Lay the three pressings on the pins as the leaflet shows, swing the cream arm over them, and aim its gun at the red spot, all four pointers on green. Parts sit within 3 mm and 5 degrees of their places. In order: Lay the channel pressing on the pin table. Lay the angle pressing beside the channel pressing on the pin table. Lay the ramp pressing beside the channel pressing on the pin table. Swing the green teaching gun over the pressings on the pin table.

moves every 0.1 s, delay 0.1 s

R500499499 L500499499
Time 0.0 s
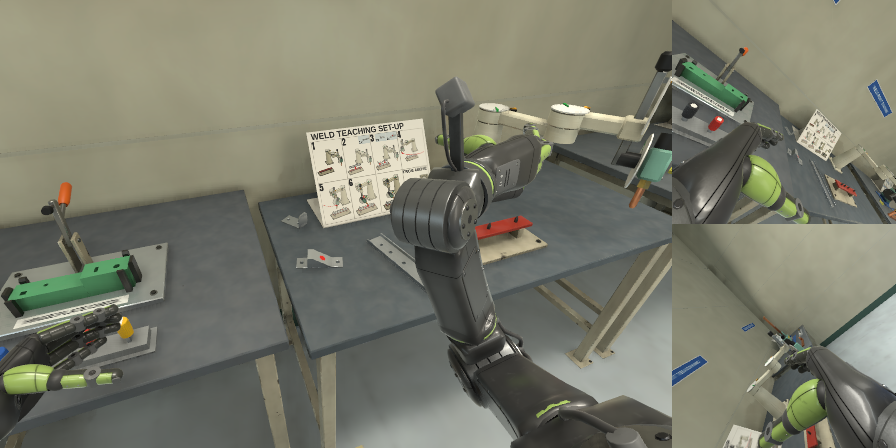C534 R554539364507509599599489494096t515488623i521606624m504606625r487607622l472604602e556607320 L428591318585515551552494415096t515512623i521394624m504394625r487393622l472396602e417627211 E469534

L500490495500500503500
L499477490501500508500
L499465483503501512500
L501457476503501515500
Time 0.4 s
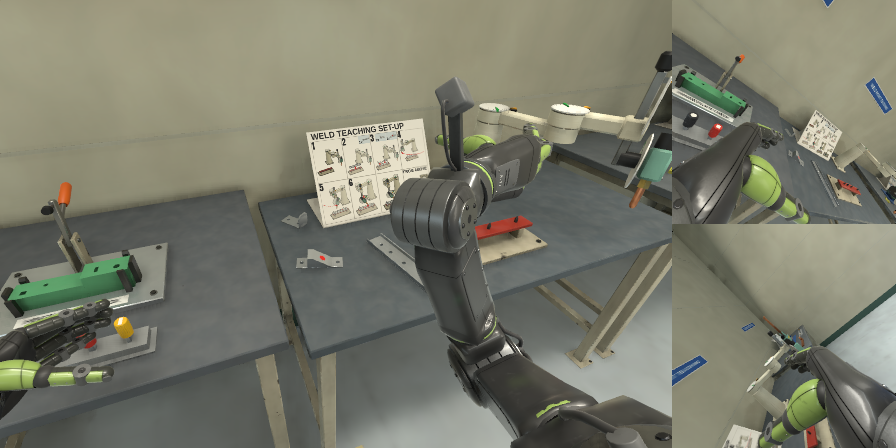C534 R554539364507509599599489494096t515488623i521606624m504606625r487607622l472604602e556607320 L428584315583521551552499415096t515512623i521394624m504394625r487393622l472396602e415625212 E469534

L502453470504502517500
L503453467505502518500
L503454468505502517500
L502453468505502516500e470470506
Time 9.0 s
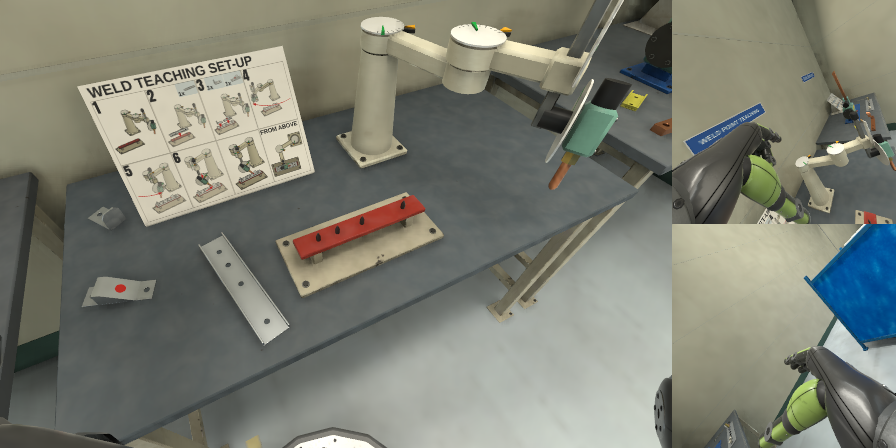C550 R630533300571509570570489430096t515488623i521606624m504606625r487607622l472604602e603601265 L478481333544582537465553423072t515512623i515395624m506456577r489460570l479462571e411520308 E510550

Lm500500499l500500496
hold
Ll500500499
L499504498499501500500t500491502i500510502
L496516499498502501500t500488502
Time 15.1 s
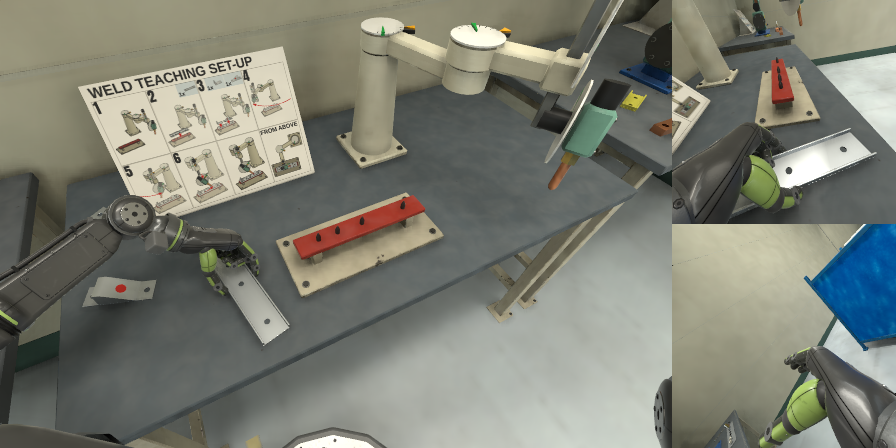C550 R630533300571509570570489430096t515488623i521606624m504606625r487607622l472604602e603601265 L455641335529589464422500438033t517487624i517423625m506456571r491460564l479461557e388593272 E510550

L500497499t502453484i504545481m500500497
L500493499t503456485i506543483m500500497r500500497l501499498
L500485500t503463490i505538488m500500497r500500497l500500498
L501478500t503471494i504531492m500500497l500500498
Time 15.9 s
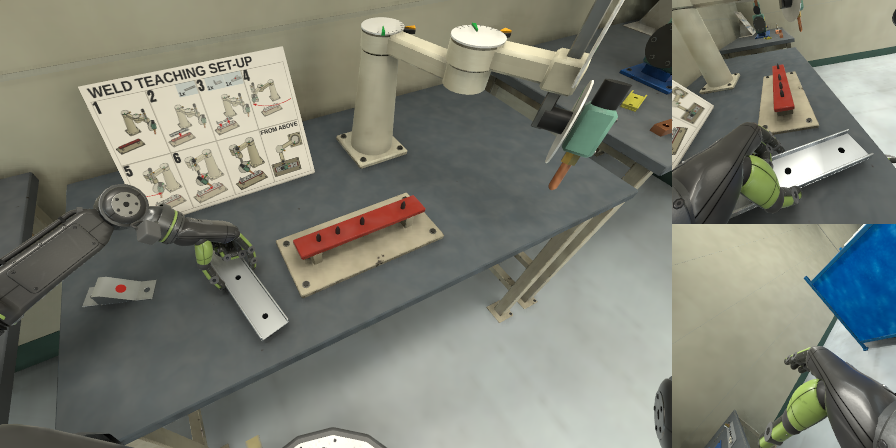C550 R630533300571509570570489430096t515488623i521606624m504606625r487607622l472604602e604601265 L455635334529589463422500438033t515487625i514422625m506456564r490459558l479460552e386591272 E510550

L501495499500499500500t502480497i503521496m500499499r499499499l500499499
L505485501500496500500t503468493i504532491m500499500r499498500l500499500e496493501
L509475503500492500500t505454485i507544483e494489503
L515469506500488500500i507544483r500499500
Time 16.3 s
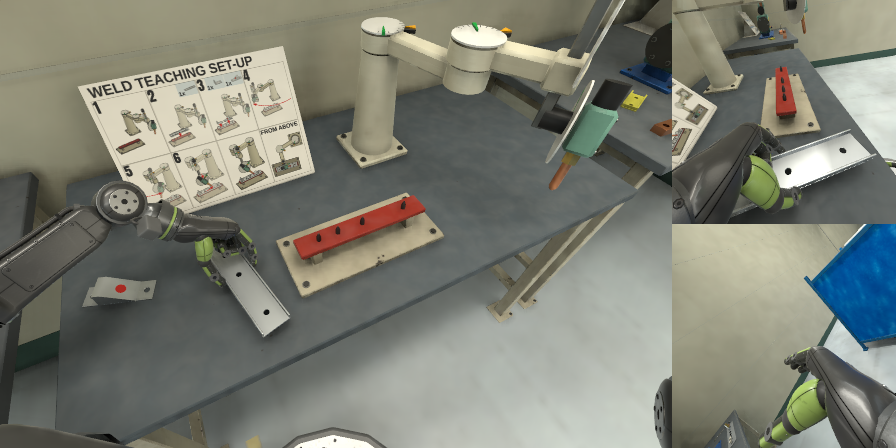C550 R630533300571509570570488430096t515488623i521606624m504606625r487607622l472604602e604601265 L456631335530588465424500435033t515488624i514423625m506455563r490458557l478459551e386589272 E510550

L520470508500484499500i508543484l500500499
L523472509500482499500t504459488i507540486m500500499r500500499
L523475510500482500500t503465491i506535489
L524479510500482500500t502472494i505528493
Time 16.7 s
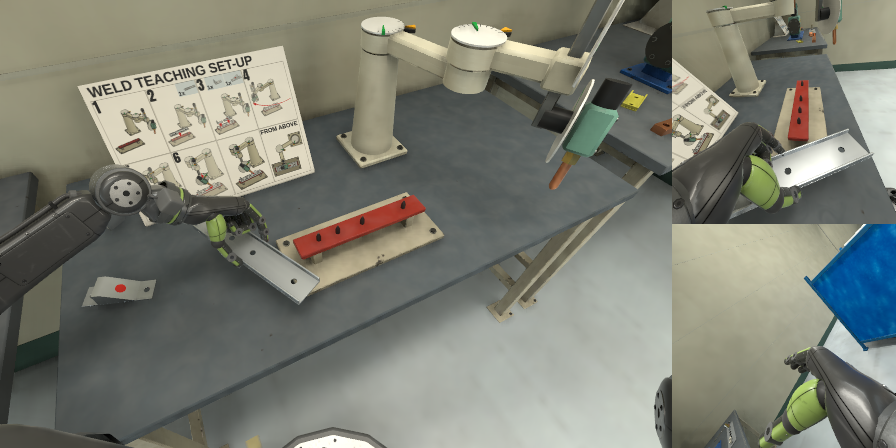C550 R630533300571509570570488430096t515488623i521606624m504606625r487607622l472604602e604601265 L465619339538588473442500418033t515487624i514423625m506455563r490457556l478459551e384586274 E510550

L524483511500482500500t501479497i503521496r500499499
L525489512500483500500t501484498i502516497
L527493514500482499500t502487498i502514498
L528497513500482499500t502486498i502514498
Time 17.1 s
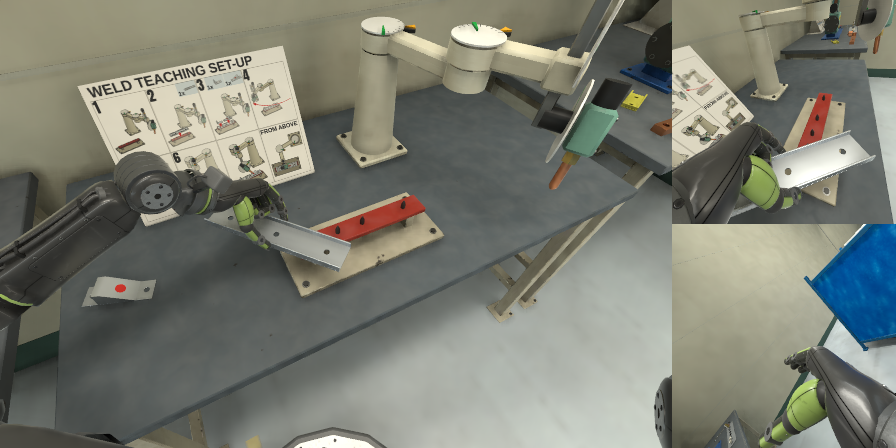C550 R630533300571509570570488430096t515488623i521606624m504606625r487607622l472604602e604601265 L476614345544588484466499406034t514488624i514423625m506455563r490457556l478459551e390590280 E510550

L529497512500482500500t503478497i503521496m500500501r500500501l501500501
L530496511500482500500t504466493i504532491r500501501
L531494510500482500500t505454486i506543484
L531493509501482500500
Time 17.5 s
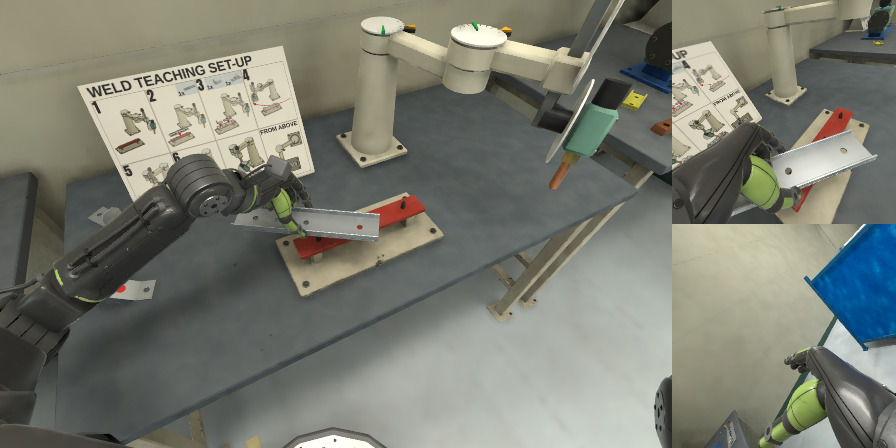C550 R630533300571509570570489430096t515488623i521606624m504606625r487607622l472604602e603601265 L489613352547588496493499400033t515487624i515423625m506455563r490457557l478459551e403599288 E510550

L531492508501482500500t505456486i505542484r500500499
L530492508500482500500t505460488i506540486m500500499
L530493508500482500500t504465491i504535489r500499499l500500499
L530495508500482500500t504471494i502530492
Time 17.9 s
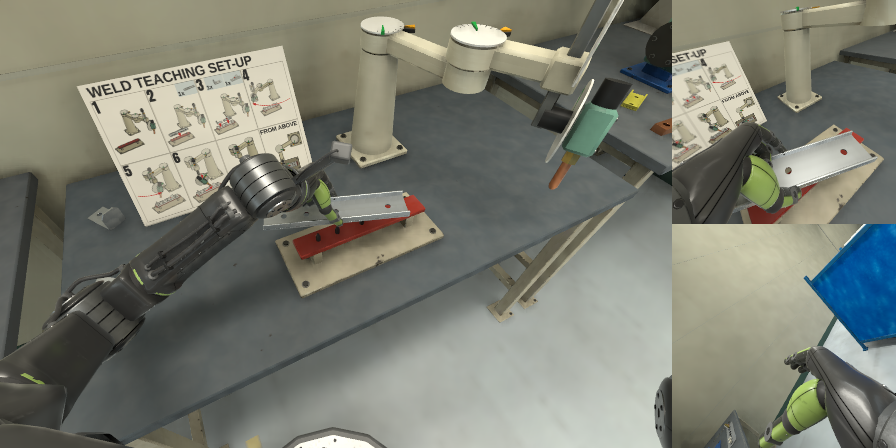C550 R630533299571509570570489430096t515488623i521606624m504606625r487607622l472604602e603601265 L503611356547588509521499402033t515487624i514423625m506455563r490457556l478459551e422605296 E510550

L529497507500483500500t502477496i504523495
L522503505500487501500t501483497i503518497
L515507502501491501500t501487498i503514498
L507505501501495500500t500487499i502513499
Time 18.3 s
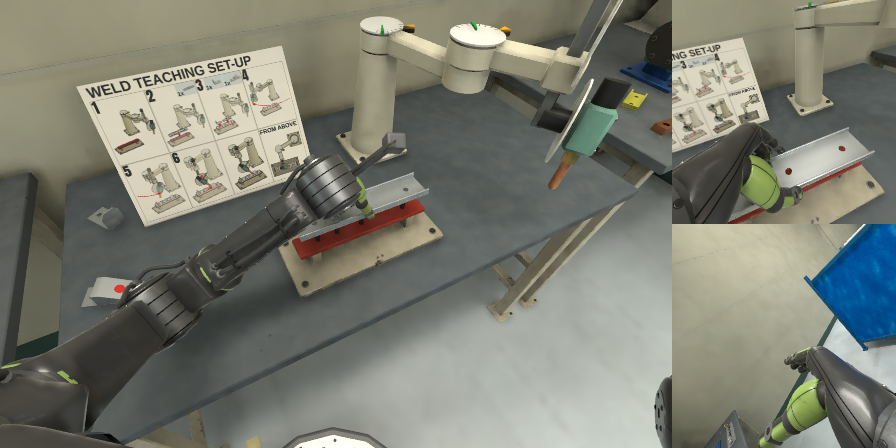C550 R630533299571509570570489430096t515488623i521606624m504606625r487607622l472604602e603601265 L514612360543588519542500409034t516488624i514423625m506455563r490457556l478459551e440606301 E510550

Lt501480498i503519497m500500501l500500501
Lt502469494i504529493r500501501
Lt504459488i506539486
hold
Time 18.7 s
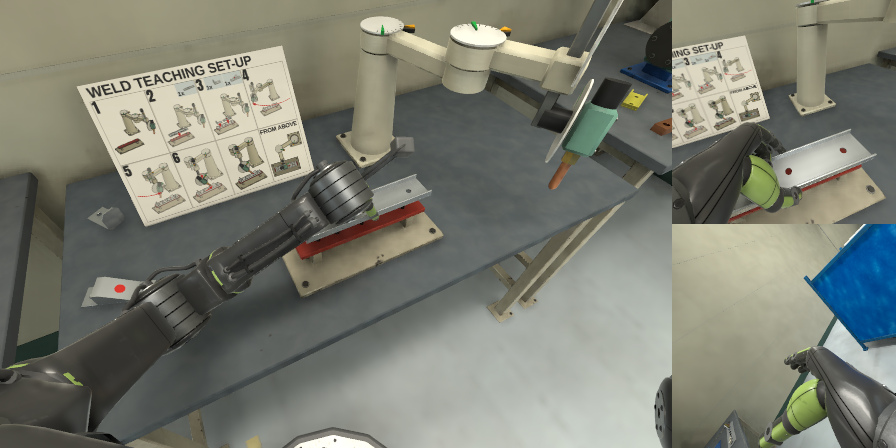C550 R630533299571509570570489430096t515488623i521606624m504606625r487607622l472604602e603601265 L515613360542588521545500411033t515487625i515423626m506455563r490457556l478459551e443607300 E510550

Lt504461489i506538487r499499499
Lt503465491i506535489m500500499
L498498499t502471493i505530492l500499499
Lt501478496i504523495
Lt501483498i503518497
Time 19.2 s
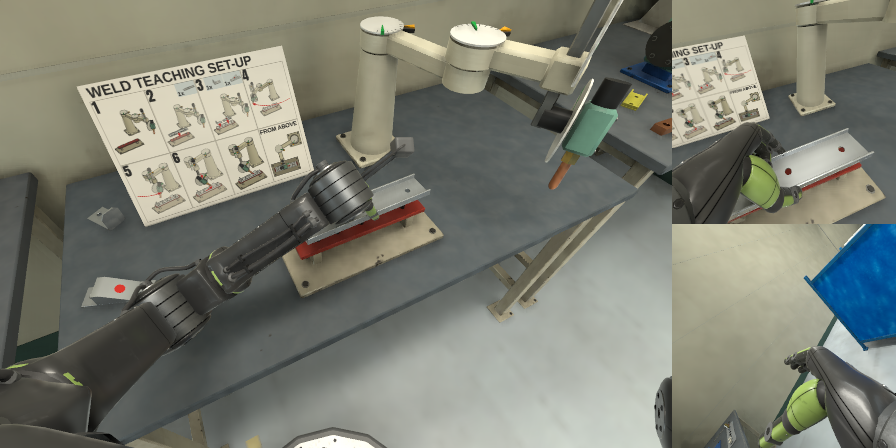C550 R630533299571509570570489430096t515488623i521606624m504606625r487607622l472604602e603601265 L515613360542588521545500411033t516487625i513423625m506455563r489457556l478458551e443607300 E510550

Lt501487499i503514498
Lt501489499i502512498
L498501499t502486498i502513498
L497506500t502478497i502520496m500500501r500501501l501501501
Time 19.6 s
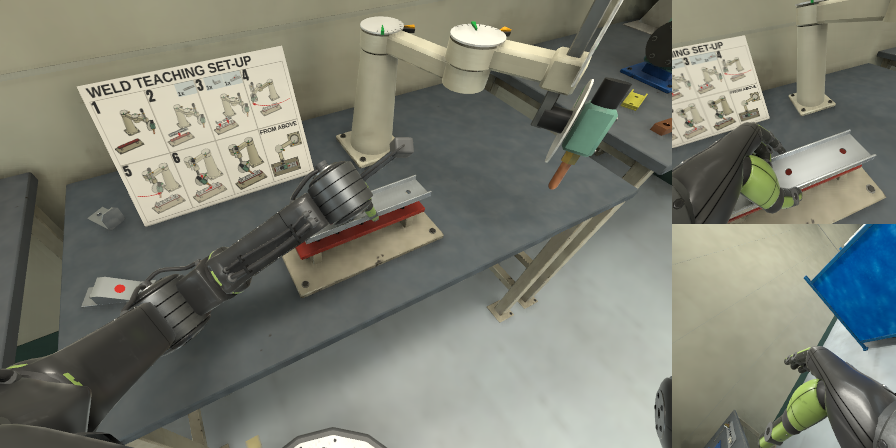C550 R630533299571509570570489430096t515488623i521606624m504606625r487607622l472604602e603601265 L515613360542588521545500411035t515489625i515423626m506455563r489457556l477458551e443607300 E510550

L496509501500501501500t503466492i504532491m500500502
L497508501t505455486i506542484m500500501
L497508500
L498508499501500500500t504459488i506540486m500500499r500499499
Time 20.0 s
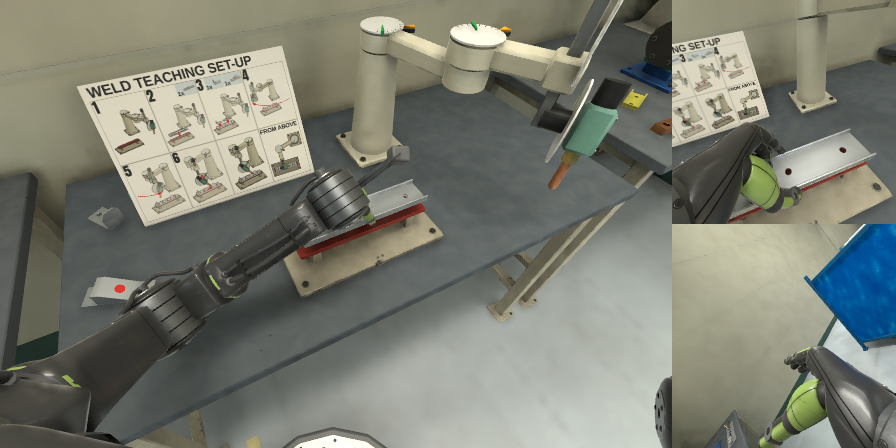C550 R630533299571509570570489430096t515488623i521606624m504606625r487607622l472604602e603601265 L514617361541589521544500410033t515487624i514423625m506455564r490458557l478459551e442608299 E510550

L499508499t504462490i504538488
L499508499t504468492i503533490l500499499
L499508499t503474495i503526494m500500499e497501498
L499508499t502481497i503520496e497501498
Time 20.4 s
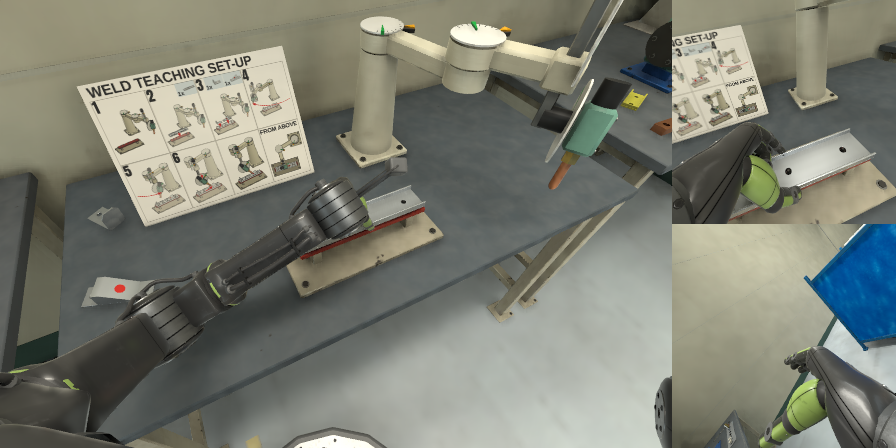C550 R630533299571509570570489430096t515488623i521606624m504606625r487607622l472604602e603601265 L514622361541589521544501410033t515487625i514423625m506455563r490457556l478458551e441610297 E510550

L499506499t501485498i502515497e498501498
L498502499t502489499i502512498
Lt501486499i501514498
Lt501478497i502522496m500500501r500501501l501501501
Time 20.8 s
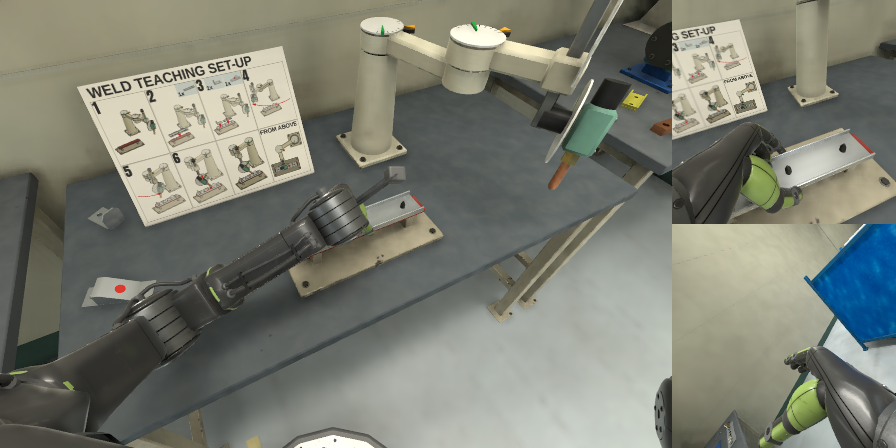C550 R630533299571509570570489430096t515488623i521606624m504606625r487607622l472604602e603601265 L514625361541588521544501410034t516488624i515422625m506455562r490457556l478458551e440610296 E510550

Lt502464491i504534490m500500502
L499501499t501482498i502518497m500500501
Lt500501500i501499500m500500499r500499499l500499499
Lt500503500i501497500
Lt500505500i500495500
Lt500508500i500491500m500501503r500501502l500501501
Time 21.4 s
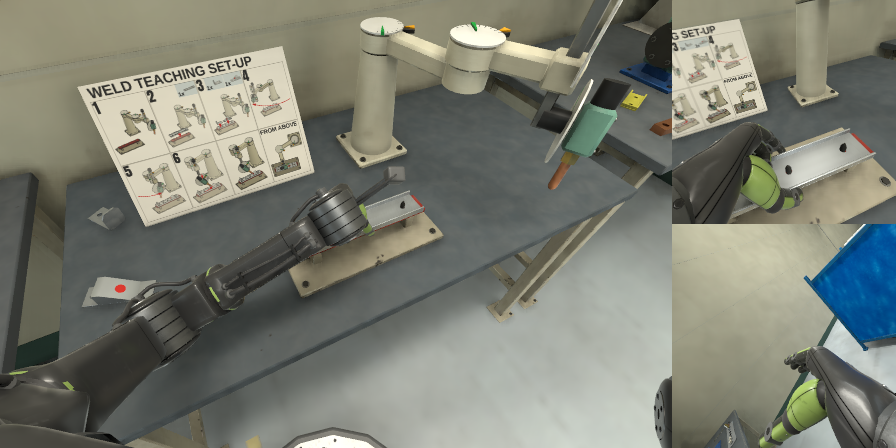C550 R630533300571509570570489430096t515488623i521606624m504606625r487607622l472604602e603601265 L514626361541589521544501410037t516490625i515420625m506455562r490457556l478458551e440610296 E510550

Lt499506500m500501507r500501504l501503503
Lt499502500m500502508r500503505l500502503
L499498499t499499500i500499500m500501507r500501504l501502506
L498491499t500498500m500500505r500500504
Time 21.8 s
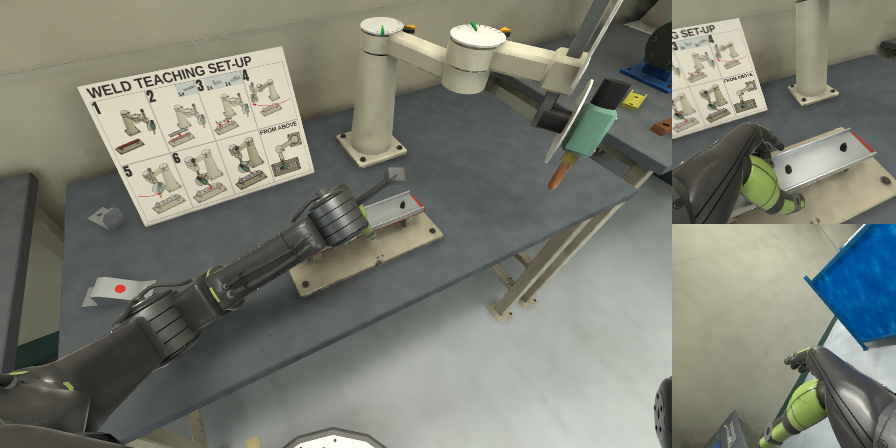C550 R630533300571509570570489430096t515488623i521606624m504606625r487607622l472604602e603601265 L514626361541589521544501410046t515496625i515412625m506457568r490458559l478460553e440610296 E510550

L496479498r500499504l501500503
L494470497t500499500m500499502r500500502l501500502
L493465496r500500502l500500502
L494471497m500500501r500501501l500500502
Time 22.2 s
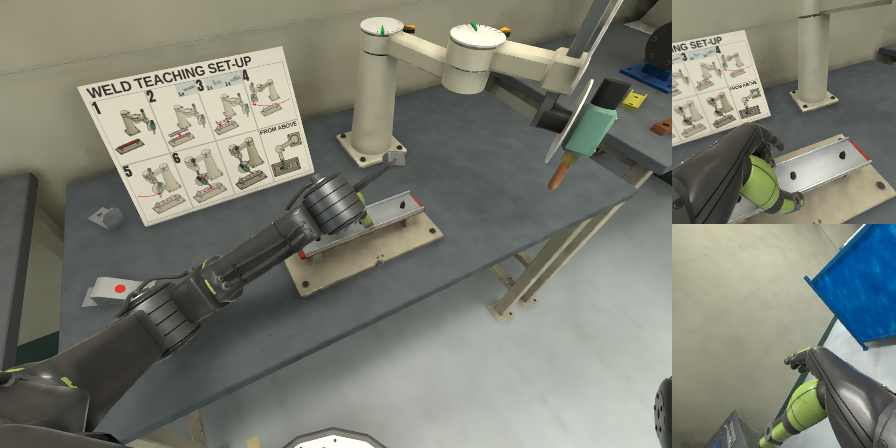C550 R630533300571509570570489430096t515488623i521606624m504606625r487607622l472604602e603601265 L512616360541588521544501410045t515494625i514412625m506456573r490458564l479461558e440609298 E510550

L497485498
Lr500501501
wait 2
Li501499500m500500501r500500501
Lt500504500i503494500m499499511
Lt500511500i505489501m499491532
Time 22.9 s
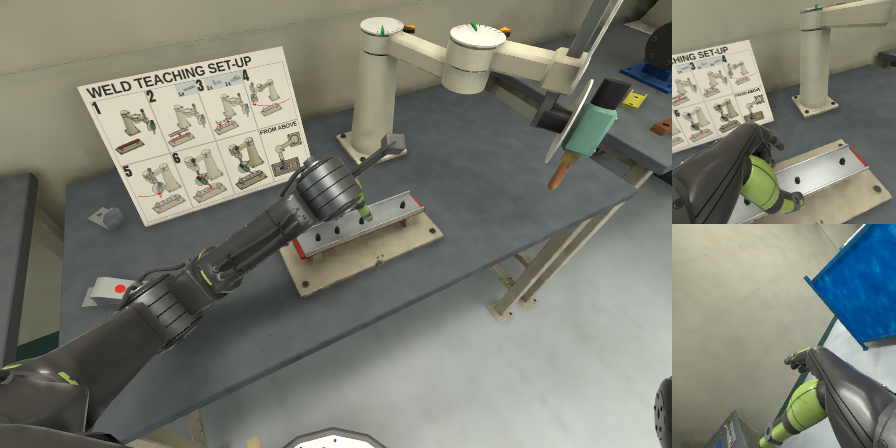C550 R630533300571509570570489430096t515488623i521606624m504606625r487607622l472604602e603601265 L511611360541589521544501410044t515494625i514412625m506457574r490460566l478461559e440607300 E510550

Lt500516499i506487500m499463547
Lt500514498i506488498m501440538
Lm501453520
Li503495499m501471503
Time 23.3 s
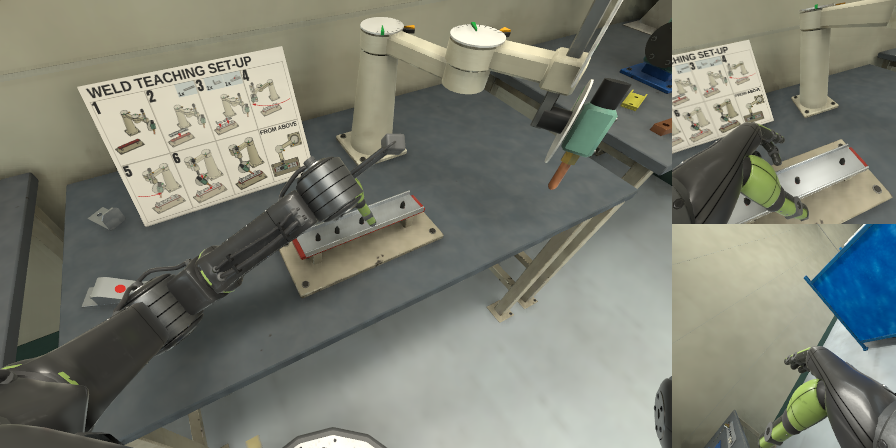C550 R630533300571509570570489430096t515488623i521606624m504606625r487607622l472604602e603601265 L511611360541589521544501410081t515509624i521399626m505426622r490460566l478461559e440607300 E510550

Lm500488500
Lt500501500
Lm500496500
hold
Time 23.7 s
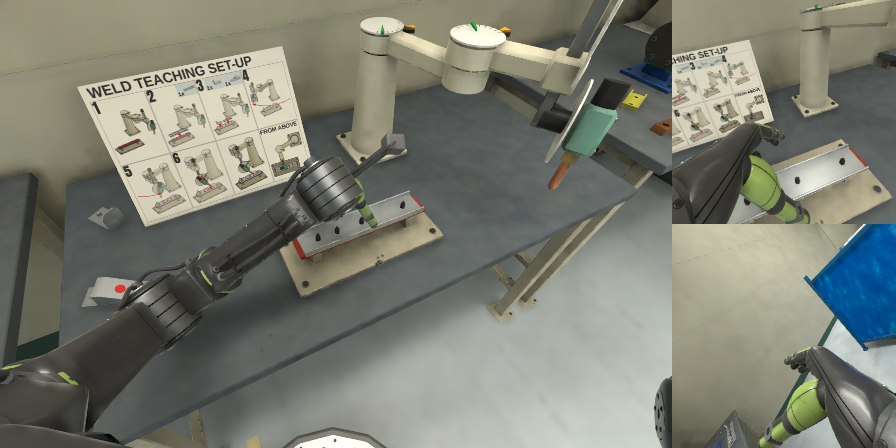C550 R630533300571509570570489430096t515488623i521606624m504606625r487607622l472604602e603601265 L511611360541589521544501410096t515512623i524395624m506395626r490460566l478461559e440607300 E510550

Lt500495501i500503501m500502500
L489500500500499500500t500488502i500516502m500512500e490499500
L475500500500497499500t500488501i500516501e480500496
L462501500501495499500t500487500i500512500m500511500e471502491
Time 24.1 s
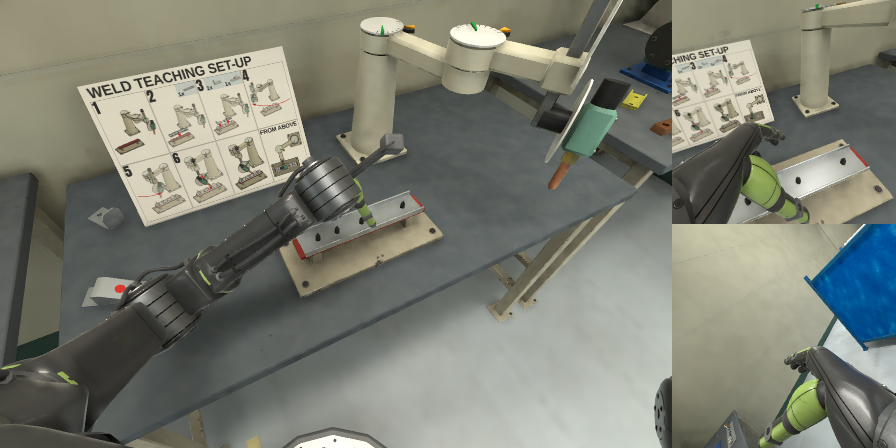C550 R630533300571509570570489430096t515488623i521606624m504606625r487607622l472604602e603601265 L510611360541589522544501410095t515508624i524399625m506397626r490460566l478461559e439606300 E510550

L452502500501494499500t500489500i500509500m500511500
L447502501501493499500t500488500i500511500m500512500
L447502501501493499500t500485500i500511500m500512500
L447503501501493499500t500488500i500511500m500512500e460496480
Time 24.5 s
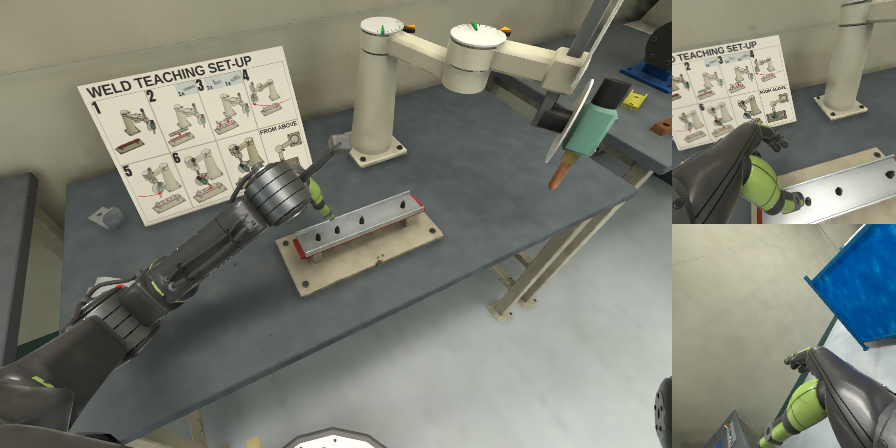C550 R630533300571509570571489430096t515488623i521606624m504606625r487607622l472604602e603601265 L490612361540588526552502415063t515492624i524416626m506413626r490460566l478461559e424607294 E510550

L447503501501493499500t500490500i500512500m500512500e460493479
L446502501501493499500t500491500i500512500m500513500e462491477
L447502500501493499500t500491500i500507500m500511500e464489476
L447502500501492499500t500497500i500504500m500506500e466487475
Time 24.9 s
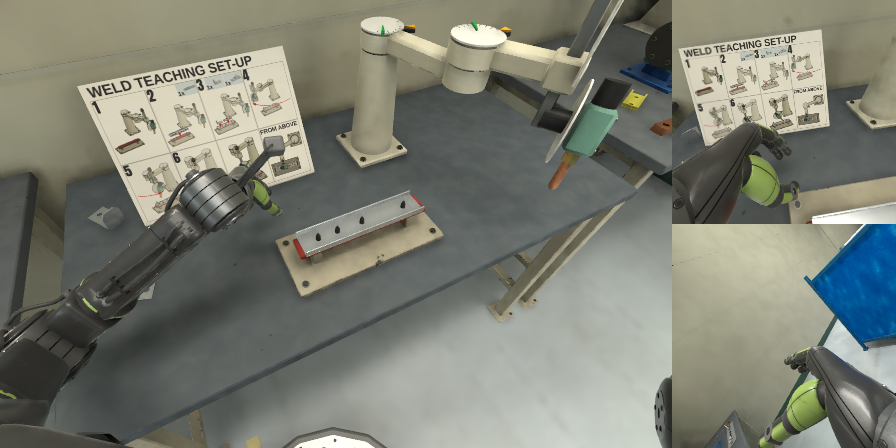C550 R630533300571509570571489430096t515488623i521606624m504606625r487607622l472604602e603601265 L467614361539586532561502421035t515479625i524430626m506428626r490460566l478461559e407605285 E510550

L447502501501492499500t500496500m500503500
L447502501501493499500t500497499i499504499m500503499
L448503500501493499500t500499500i500501500m500501500
L448502500501493500500t500499500e474479476
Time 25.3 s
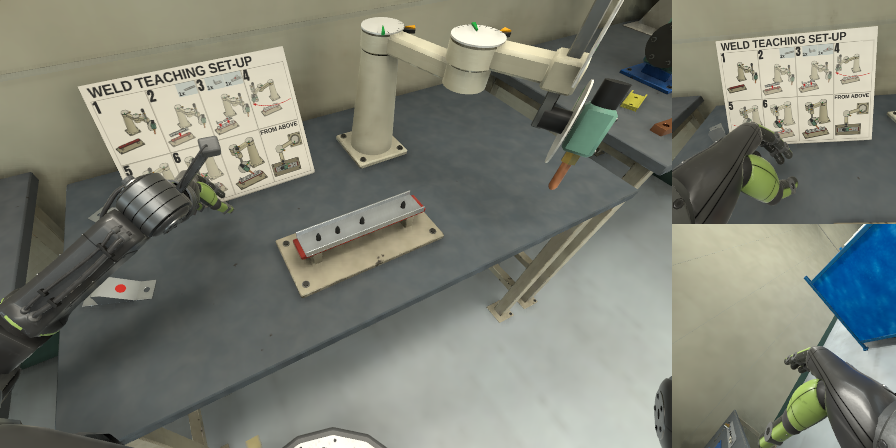C550 R630533300571509570571489430096t515488623i521606624m504606625r487607622l472604602e604601265 L443615362537585537570501428024t515473624i524435626m506434626r490460566l478461559e392599273 E510550

L447502501501493500500e476477477
L447502501501493499500t500499500e480479478
L447503501501492499500e483481479
L447502501501492499500
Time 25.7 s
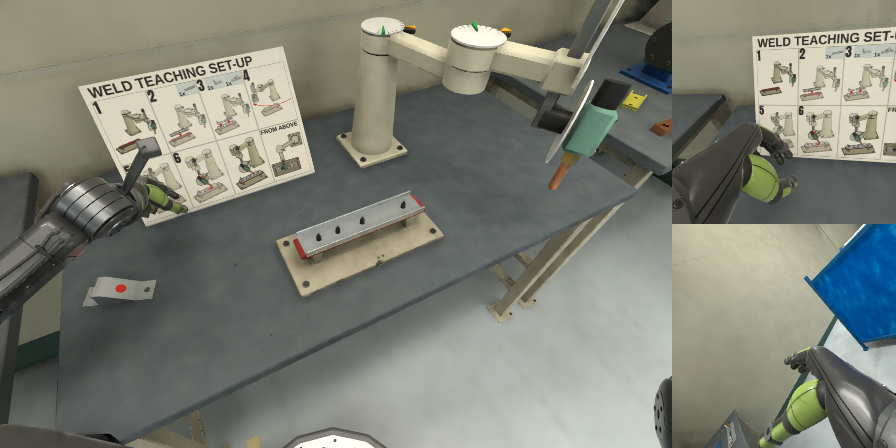C550 R630533300571508570571489430096t515488623i521606624m504606625r487607622l472604602e604601265 L420617363534584542577501436022t515472624i524435626m506435626r490460566l478461559e382589262 E510550

L448502501501493499500
L448503501501493500500
L448504502501492500500
L452505502501493499500e497496493
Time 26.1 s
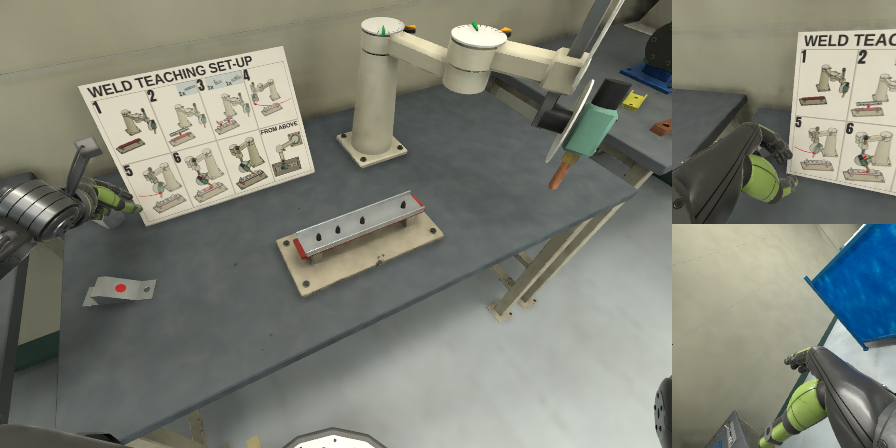C550 R630533300571508570571489430096t515488623i521606624m504606625r487607622l472604602e604601266 L396618364530583547583501445022t515472624i524435626m506435626r490460566l478461559e378584255 E510550

L458506502501494499500e498496496
L468507503501495500500
L479509504500496500500
L489507503
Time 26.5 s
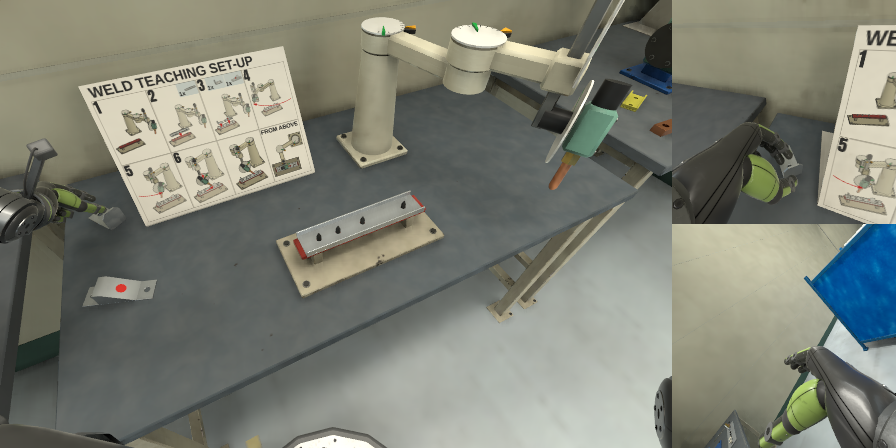C550 R630533300571508570570488430096t515488623i521606624m504606625r487607622l472604602e604601265 L378621366527582550588500452022t515472624i524435626m506435626r490460566l478461559e377583253 E510550

L497502501
hold
hold
hold
hold
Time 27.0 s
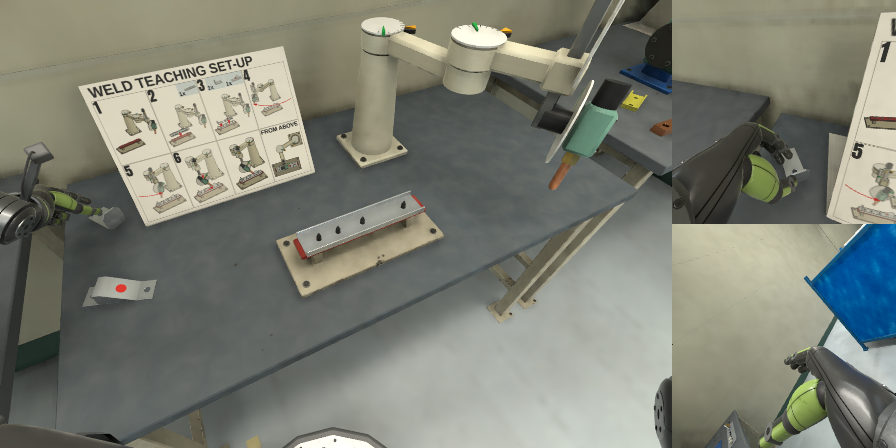C550 R630533300571508570570489430096t515488623i521606624m504606625r487607622l472604602e604601265 L374624367526582551589500454022t515472624i524435626m506435626r490460566l478461559e377583254 E510550

hold
L502498500
hold
L502498499
hold
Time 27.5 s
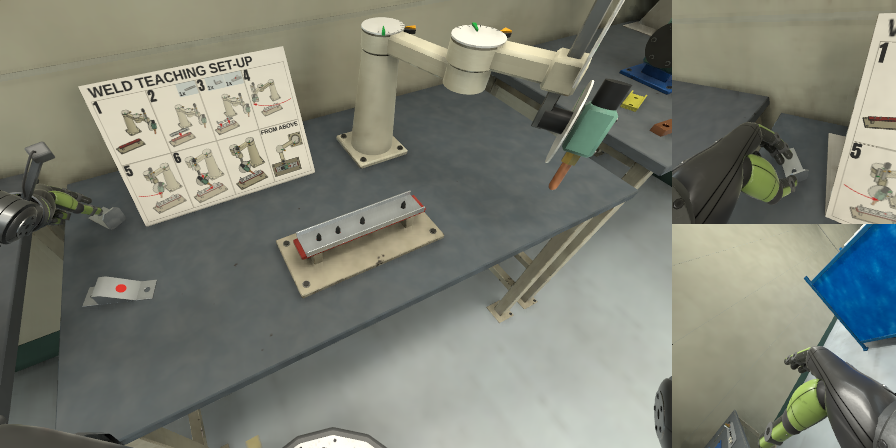C550 R630533300571508570570489430096t515488623i521606624m504606625r487607622l472604602e604601265 L375624367526582551589500454022t515472624i524435626m506435626r490460566l478461559e378583254 E510550

hold
L502510504501499500500
L503521509
L504522510
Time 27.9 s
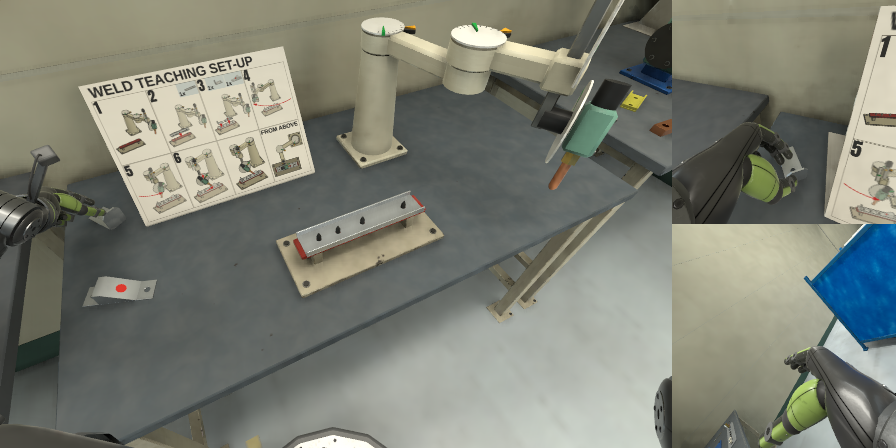C550 R630533300571508570570489430096t515488623i521606624m504606625r487607622l472604602e604601266 L375627368526582551589500455022t515472624i524435626m506435626r490460566l478461559e378585255 E510550

L504518508
L504514505
L503509504
L502504502
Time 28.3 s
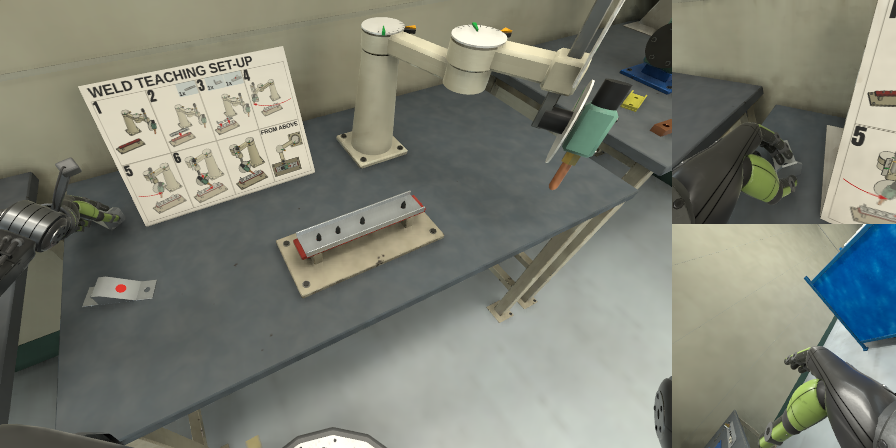C550 R630533300571509570570488430096t515488623i521606624m504606625r487607622l472604602e604601265 L377635371526582551589500455022t515472624i524435626m506435626r490460566l478461559e382591258 E510550

hold
hold
Lt500495500i500506500m500506500
hold
Lt500495500i500507500m500506500
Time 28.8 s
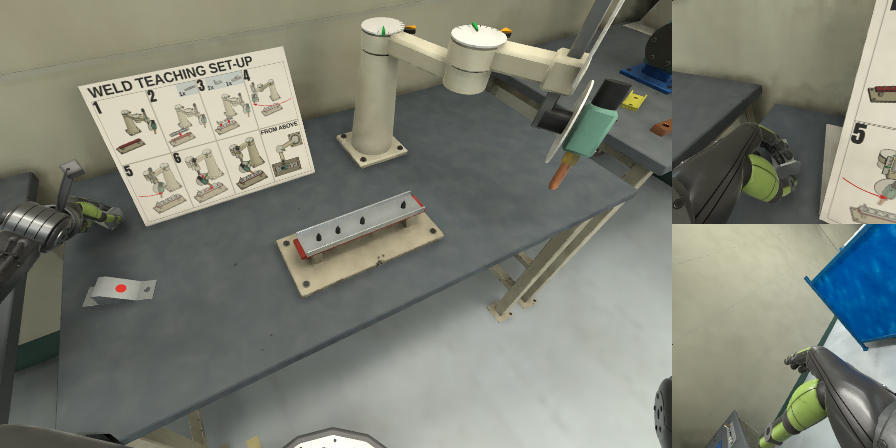C550 R630533300571508570570489430096t515488623i521606624m504606625r487607622l472604602e604601265 L377636372526582552589500455018t515470624i524437626m506437626r490460566l478461559e383592259 E510550

Lt500496500i500507499m500506499
Lt500496500i500507500m500506500
Lt500496500i500506500m500505500
Lt500495500i500505500m500505500
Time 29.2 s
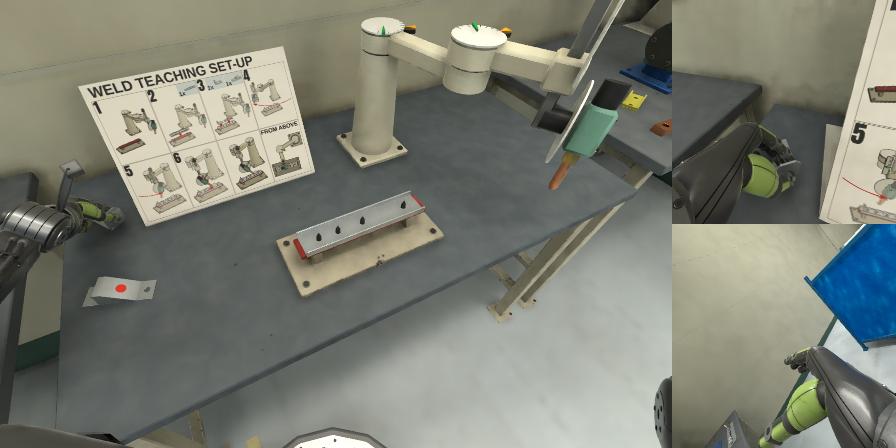C550 R630533300571509570570488430096t515488623i521606624m504606625r487607622l472604602e604601265 L377636372526582552589500455006t515465624i524445626m506444625r490460566l478461559e383592259 E510550

Lt500495500i499501499m500504500
Lt500499499i499502499m500501499
L501495499t501490496i498507497m500504497r500500499l501500499
L501491499t502481492i497512496m499509495r500500497l501500497
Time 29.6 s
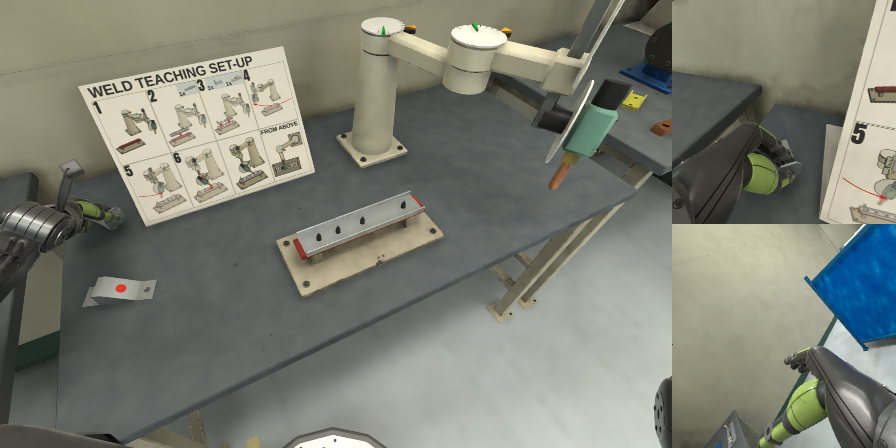C550 R630533300571509570570489430096t515488623i521606624m504606625r487607622l472604602e604601265 L377636372526582551589500455001t515463625i524447626m506447626r490460566l478461559e383592259 E510550

L500483500t503475489i497514494m499512493e494490501
L500479500m499511494r500500497e493488501
L501484499i496513494r500500497l500500498e495492500
Li494511495l501500498e498497500
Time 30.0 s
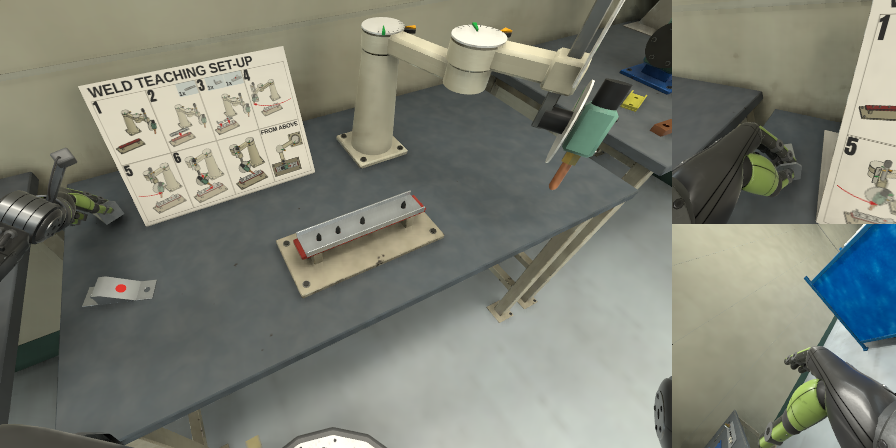C550 R630533300571508570570488430096t515488623i521606624m504606625r487607622l472604602e604601265 L377630372526582552589500455000t515461624i526450625m505448625r490460563l479461557e381589259 E510550

Lr500500497l501499498
Li496513495r500500497l500499498
hold
L502496498i497515494r500499497l500500498
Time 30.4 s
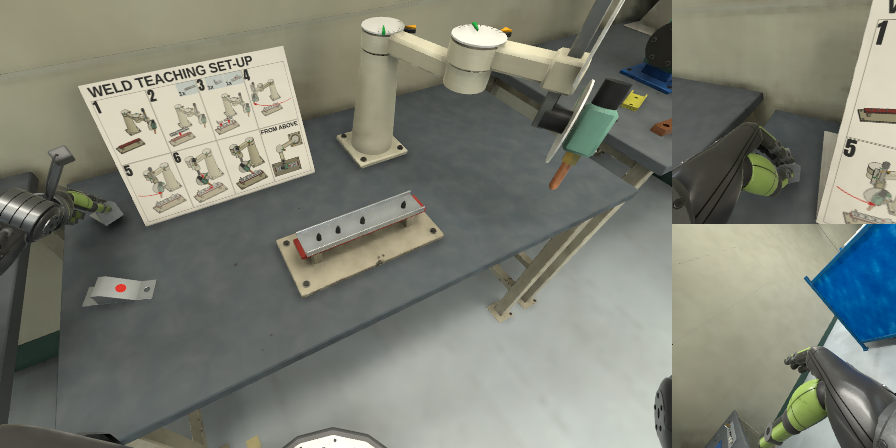C550 R630533300571509570570488430096t515488623i521606624m504606625r487607622l472604602e604601265 L377629372526582551589500455000t515461623i523448626m505448625r490460560l479460554e381588259 E510550

L505489492500502501500
L511481484500506501500i496514494l500499498
L520479474500511500500
L528482467500515500500r499499499
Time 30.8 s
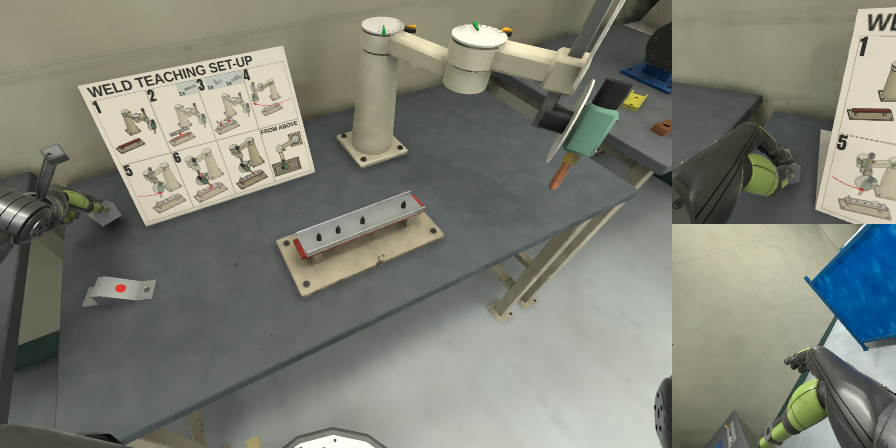C550 R630533300571509570570488430096t515488623i521606624m504606625r487607622l472604602e604601265 L380624367528582550586501450000t514461623i522448626m505448625r490459557l479459552e378585255 E510550

L534487467500517500500
L538492470500518500500
L542496478500518500500r500499499e499495483
L544500486500519500500e497492494
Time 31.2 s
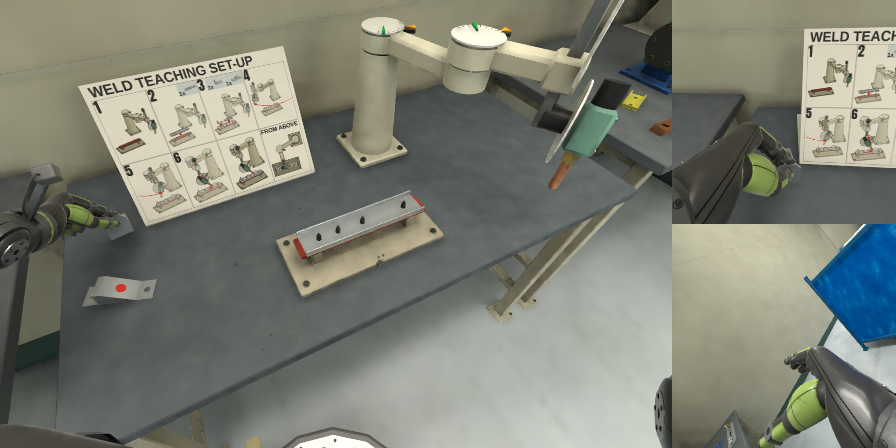C550 R630533300571508570570489430096t515488623i521606624m504606625r487607622l472604602e604601266 L396619353540582541571501430000t515461623i524449626m505448625r490458557l478459551e376582242 E510550

L546503494500519500500e496490506
L547505499500518499500e495488516
L547504504500518499500
L545504506500518500500
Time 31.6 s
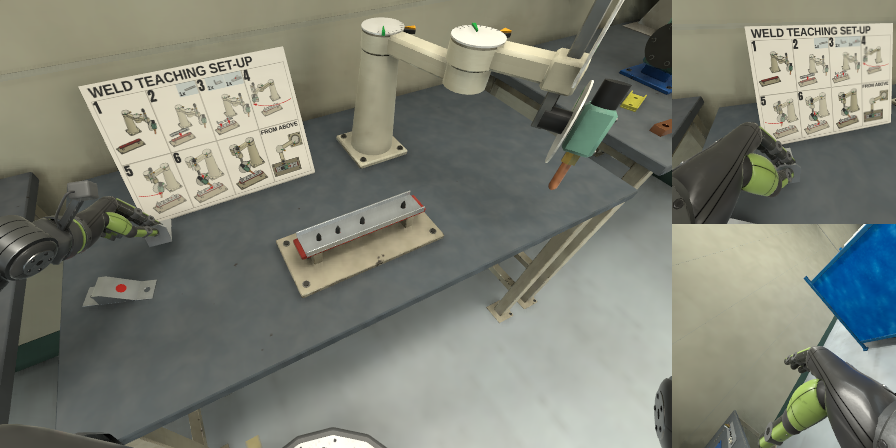C550 R630533300571508570570489430096t515488623i521606624m504606625r487607622l472604602e604601266 L416621351550582528549501413000t515461623i524449626m505448625r490458556l478459551e375577244 E510550

L540501507500518500500
L536500506500517500500e499483531
L533498506500516500500e503498524
L533497506500517499500e507511521
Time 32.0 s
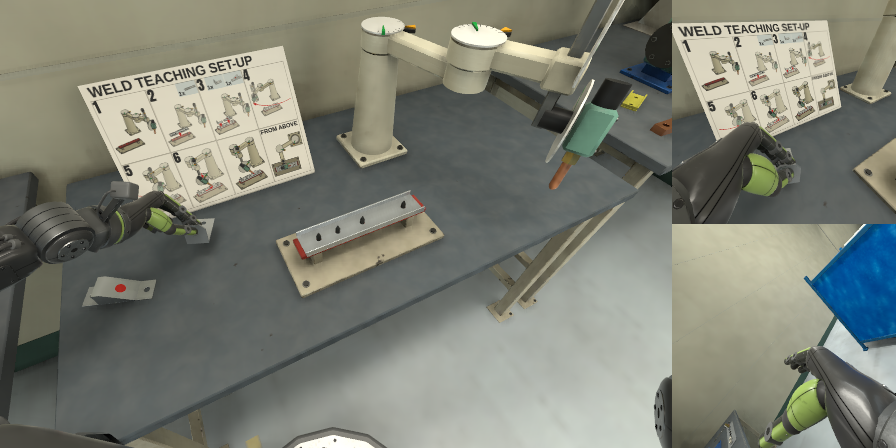C550 R630533300571509570570489430096t515488623i521606624m504606625r487607622l472604602e604601265 L434623353555582514524500403000t515461623i524449626m505448625r490458556l478459551e373569257 E510550

L532495505500518499500
L531494504501518500500
L530492502501518500500
L529491501500518500500
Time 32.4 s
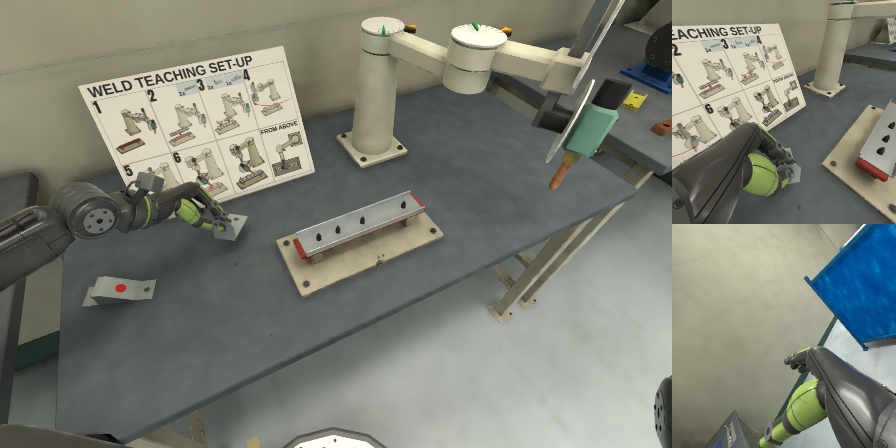C550 R630533300571509570570489430096t515488623i521606624m504606625r487607622l472604602e604601265 L448621354557582498497500400000t515461623i524449626m505448625r490458556l478459551e377576266 E510550

L528491500500518500500
L527490499500518500500
L526490499500518500500
L526489499500518500500
